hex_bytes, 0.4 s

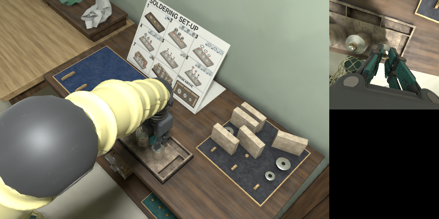R -18 854 530, 0 100 0, 67 0 -74, 15. Camera 977, 0 79 61, 100 0 0

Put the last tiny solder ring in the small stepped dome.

7FE7FC842800800800E2E
